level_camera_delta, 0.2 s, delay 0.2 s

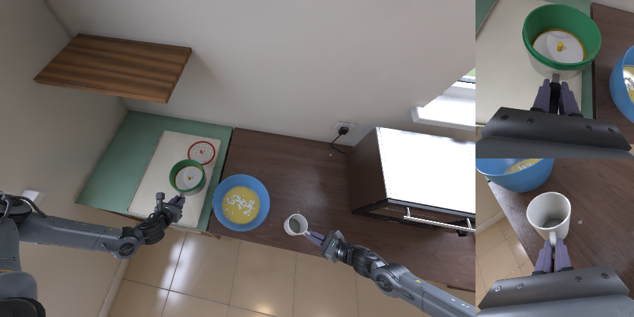R 304 841 62, -55 70 45, 63 0 78, 10. L -256 813 204, 14 72 67, 98 -1 -20, 21. Base. Camera 907, 0 89 45, 100 0 0

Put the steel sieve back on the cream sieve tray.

R500500500500500500490 L499545500501500500479 B500500500
